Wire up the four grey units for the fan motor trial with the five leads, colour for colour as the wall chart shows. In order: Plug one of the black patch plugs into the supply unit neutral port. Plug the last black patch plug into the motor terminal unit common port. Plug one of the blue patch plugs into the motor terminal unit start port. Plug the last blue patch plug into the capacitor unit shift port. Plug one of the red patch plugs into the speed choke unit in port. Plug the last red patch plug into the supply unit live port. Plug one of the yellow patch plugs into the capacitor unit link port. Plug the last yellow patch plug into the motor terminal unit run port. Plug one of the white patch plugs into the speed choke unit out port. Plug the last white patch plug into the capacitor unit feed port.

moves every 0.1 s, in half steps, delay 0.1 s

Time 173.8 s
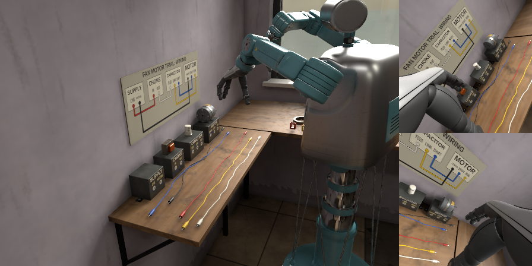C522 R563576614500600500432500573096t515488623i521606624m504606625e632533648 L527586533500600500568500427096t515512623i521394624m504394625e570551449

hold
Lm500502500
Li498500500m500519499
Li496500500m500544485
Li495500500m501556462
Li496500500m502543456
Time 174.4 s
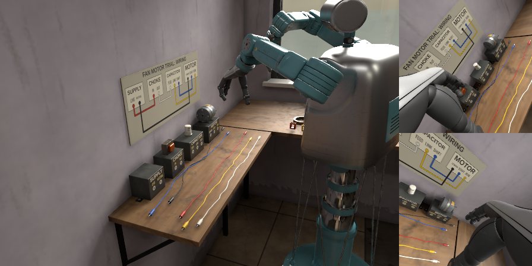C522 R563576614500600500432500573096t515488623i521606624m504606625e632533648 L527586533500600500568500427082t515512623i518394624m504436611e570551449

Lm502520467
hold
Lm501502493
Lm500500495
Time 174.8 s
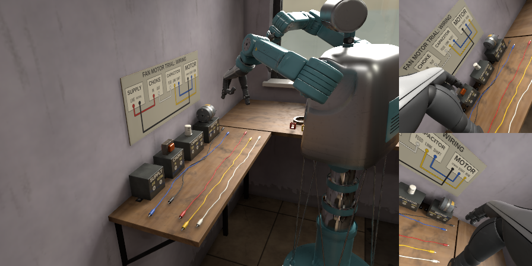C522 R563576614500600500432500573096t515488623i521606624m504606625e632533648 L527586533500600500568500427072t515512623i516395624m506456578e570551449

Rm500498500 Lm500500496
Ri498500500m500481499
Ri496500500m500456485
Ri495500500m501444462
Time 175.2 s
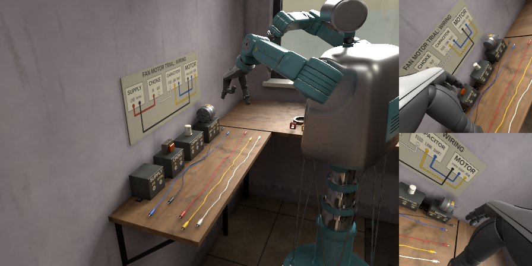C522 R563576614500600500432500573093t515488623i519606624m504586623e632533648 L527586533500600500568500427072t515512623i516395624m506456574e570551449

Ri496500500m502456456
Rm502480467
Rm501495485
Rm501498493
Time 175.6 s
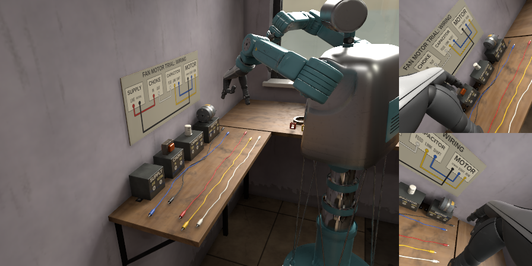C522 R563576614500600500432500573071t515488623i516605624m506544579e632533648 L527586533500600500568500427072t515512623i516395624m506456574e570551449

Ri499497501m500500495 Li500503501
R502502502t500506501i500489501 L497504505t500494501i500511501
R504504503t500511502i500484500 L491508513500500502500t500489502i500516500
R504504503t500512501i500487497 L480518527497500504500t500488501i500514496
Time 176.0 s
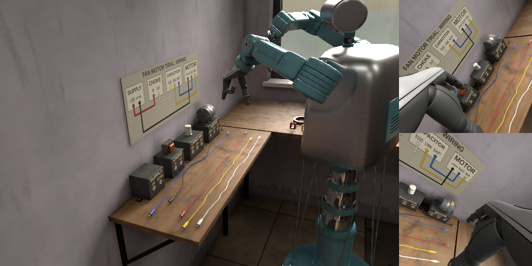C522 R563576615500600500432500573061t515493624i515594625m506544575e632533648 L526586534500600500568500427061t515507624i516405625m506456574e569551450

R502502502t500511500i500489490 L467530542495500505500t500489500i500512489
Rt500510494i501488483 L456544558493500507500t500490494i500512484
Rt500511488i501489486 L449554569492500511500t500489488i501511487
Rt500512483i501490492 L448562573490500510500t500488483i501510492
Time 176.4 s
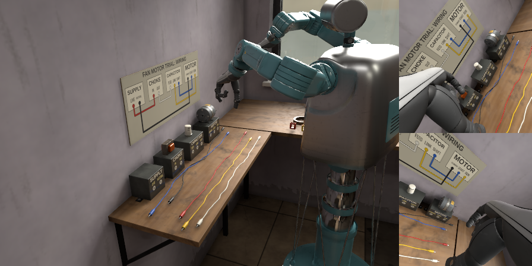C522 R564576615500600500432500573038t516508620i516578610m506544574e633533648 L518595545495600495568500427038t516492620i516422610m506456574e551552458

Rt501510486i501490498 L448566573491500513500t500490487i501509498
Rt501511492i501489500 L453574572491500513500t501489492i501511500
Rt501510497 L458580567491500513500t501490497i501507500
Rt501511499i501495500 L468588559490500510500t502490499i501505500
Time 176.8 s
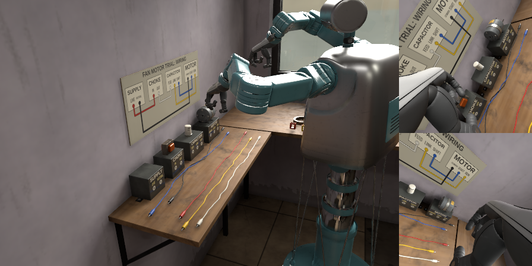C522 R564576615500600500432500573019t517521607i517566608m506544574e633533648 L508610560488599488568500427019t516479607i517434608m506456574e531570475

Rt501509500i501496500 L477596551489500512500t501491500i500504500
Ri500497500 L493604535489500512500i500503500
Rt500499500i500499499 L509608518491500513500t500500499i500501500e494552529
Rt500503497i501492496m500500498 L520600502492500511500t500497497i501508496m500500498
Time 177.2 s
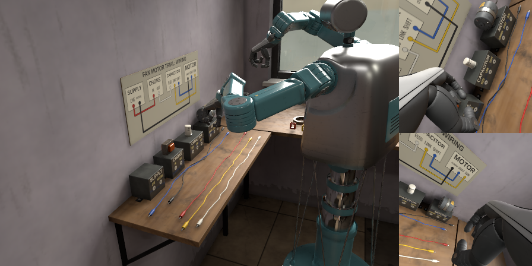C522 R564576615500600500432500573009t518529607i518563608m506544574e633533648 L505631567480596481568500427009t517471607i518437608m506456574e526586485

Rt500499500i500499500m500499500 L528582491492500509500t500501500i500501500m499500500
Rt500502500i500499500m500500501 L529560488494500507500t500498500i500501500m500500501
Rt501509497i501494497m500500499 L521538488497500505500t501492498i501505498m500500499
Rt500502501i499502501m500501500 L512520492t500498500i499498500m500500501
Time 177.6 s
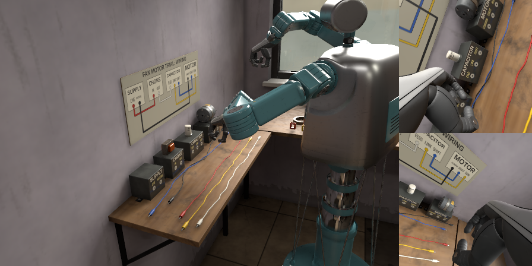C522 R564576615500600500432500573005t518531606i518560607m506543574e633533648 L510645565475594477568500427005t517469606i518440607m506457574e527591486

Rt500500501i499503501
Rm500500501 Li499495502m500500501
L500500500t500502501
hold
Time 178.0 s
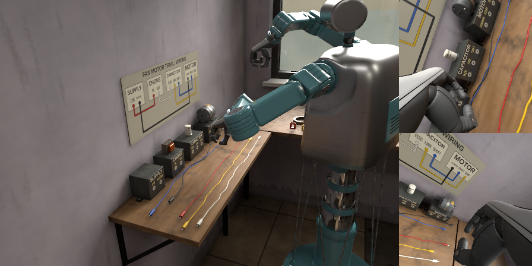C522 R564576615500600500432500573006t518532607i518563608m506544574e633533648 L511645565475594477568500427006t517469606i518437608m506457574e527591486

hold
R500502498496500499500
R500508492489500502500
R499514484479502502500e504510511
R499518473469502502500e505514515
R499520465458504504500e507524524
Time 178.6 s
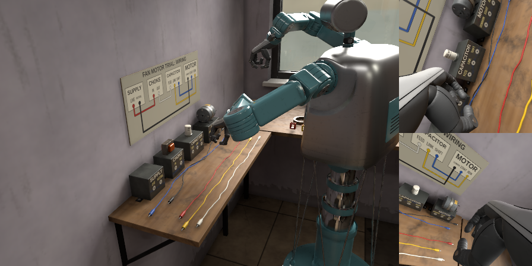C522 R564578613499600492432505573006t518532607i518563608m506544574e633535650 L511646565475594477568500427007t518469606i518437608m506457574e527591486

R501522455446506503500e509532528
R502518449436510503500e513542535
R503508444426514501500e519544538
R506496440416520499500e524550542
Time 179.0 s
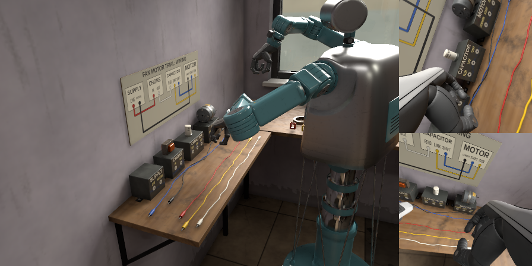C522 R563582601495587451436534569006t518532607i518563608m506544574e636543657 L511646565475594477568500427007t518469606i518437608m506457574e527591486

R508482440407524495500e526560542
R506466448398530491500e532568543
R503448464389534486500e537568540
R499430485384538478500e543576539
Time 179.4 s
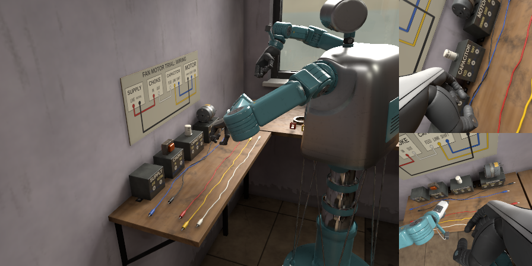C522 R564575587483537409449576541006t518531607i518563608m506544574e643556666 L511646565475594477568500427007t518469606i518437608m506457574e527591486

R495420513379542473500e546580534
R489420545372544468500e557582532
R484424580369546463500e564580527
R483440615366546458500e571580523
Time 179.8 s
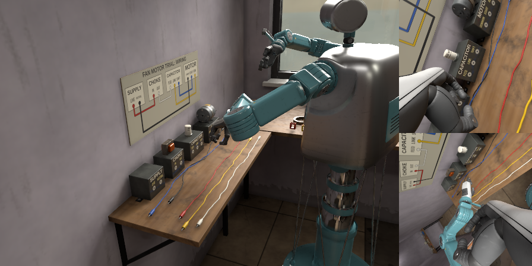C522 R561555593453461421469591473006t518531607i518563608m506544574e654572672 L511645565475594477568500427007t518469606i518437608m506457574e527591486

R485464644364546456500e574578515
R488494669362548456500
R499528686362548456500
R512566690364548458500
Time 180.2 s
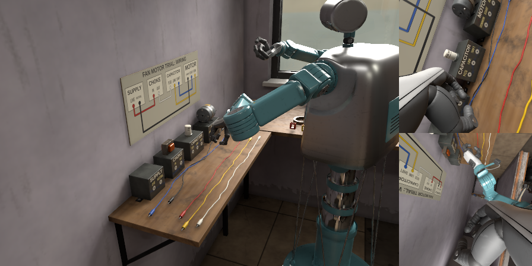C522 R558548622423437488472549417006t518531607i518563608m506544574e666583674 L511645565475594477568500427007t518469606i518437608m506457574e527591486

R530598686367550463500
R549626673373554464500e582546486
R569648655380556467500e582528486
R588660630388560469500
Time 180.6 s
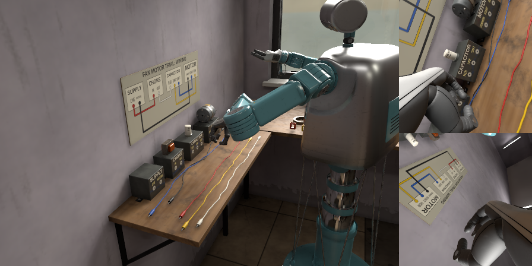C522 R566573667424496565439469427006t518531607i518563608m506544574e688596672 L511645565475594477568500427007t518469606i518437608m506457574e527591486

R603662605395562473500
R617658577408564473500
R626650554418564473500
R630636533428562473500
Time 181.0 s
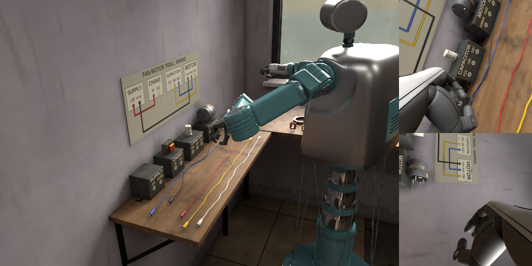C522 R590609687462560571413452493006t518531607i518563608m506544574e703599667 L511645565475594477568500427007t518469606i518437608m506457574e527591486

R627618516440560476500
R624598503450556476500
R616580493458552475500
R602564488468546477500
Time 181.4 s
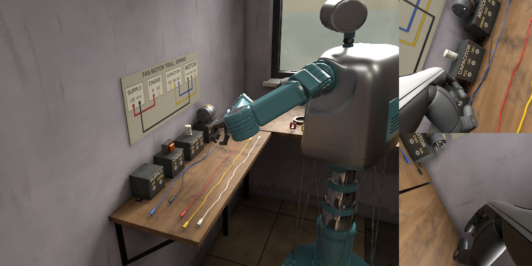C522 R618634689500589546415475547006t518531607i518563608m506544574e713596664 L511645565475594477568500427007t518469606i518437608m506457574e527591486

R586548487475538481500
R572536486481530484500
R556524487486522487500
R537514491492516490500
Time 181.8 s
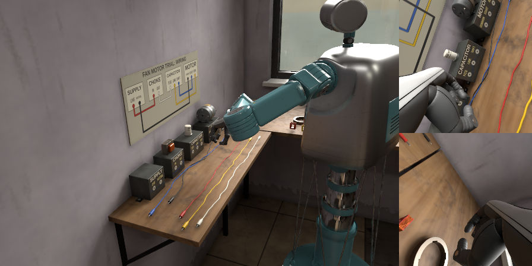C522 R636644685521594527428496570006t518531607i518563608m506544574e717594662 L511645565475594477568500427007t518469606i518437608m506457574e527591486

R517508495495508495500
hold
hold
hold
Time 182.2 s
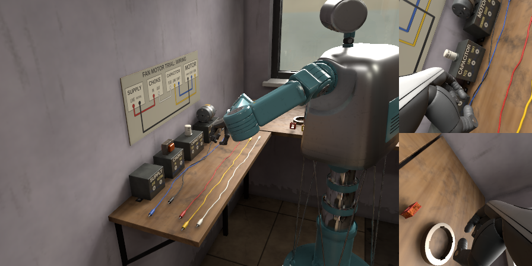C522 R640645684525594523432500573006t518531607i518563608m506544574e718594662 L511645565475594477568500427007t518469606i518437608m506457574e527591486

B501502502
B505509511
B512521526
B519533540
B523543551
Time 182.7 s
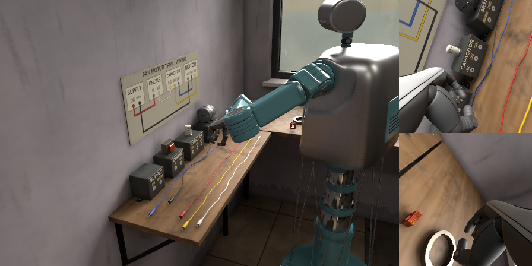C522 R627646682523594525428500570006t518531607i518563608m506544574e701594665 L505645557476594476572500430007t518469606i518437608m506457574e523592476

B526550559
B528554563
B528553563
B525549559
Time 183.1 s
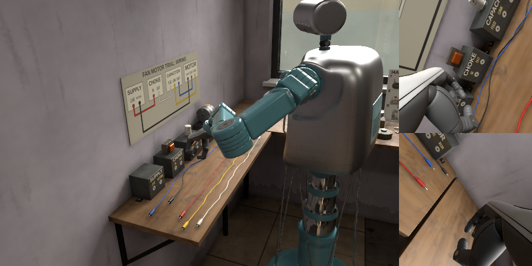C522 R580645669519594528417500556006t518531607i518563608m506544574e654594666 L482645524481594472583500444007t518469606i518437608m506457574e515591447

B521541550
B517531538
B511520525
hold
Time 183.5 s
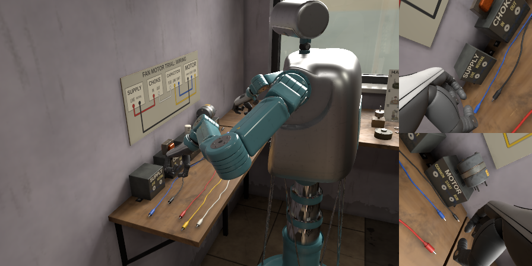C522 R545645654515594531410500544006t518531607i518563608m506544574e624594662 L469646496485594470590500457007t518469606i518437608m506457574e513591427

hold
hold
hold
hold
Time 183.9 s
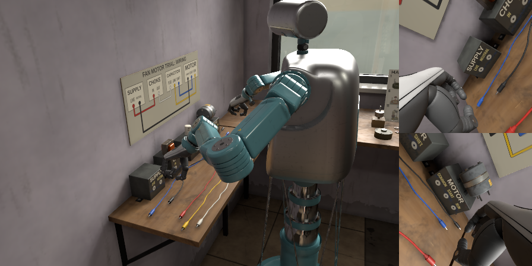C522 R545646653515594531410500543006t518531607i518563608m506544574e624594662 L469645495485594469590500457007t518469606i518437608m506457574e513591427

hold
hold
hold
hold
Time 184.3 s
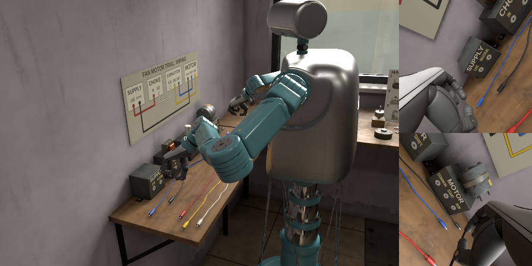C522 R544645653515594531410500543006t518531607i518563608m506544574e624594662 L469645495485594469590500457007t518469606i518437608m506457574e513591427

R496504507 L498504502
R492510517 L498510508
R485522532496498501500 L495520513
R477532544493496503500 L492530519
